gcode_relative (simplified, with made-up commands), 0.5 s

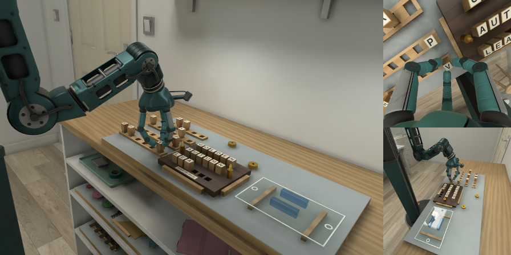R 307 -265 65, -10 -14 -98, -99 12 9, 24, tips 0 -21 152, 18 10 152, -17 10 152. Base. Camera -396 -437 402, 92 11 -37, 14 -99 6

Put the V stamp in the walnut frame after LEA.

G91 G1 X-0.2 Y0.2 Z-1.2 A0.0 B0.0 C0.0 S4.8
M100 (thumb) 0.0 4.2 0.0
M100 (index) -4.7 -2.7 0.5
M100 (middle) 4.4 -2.9 0.8
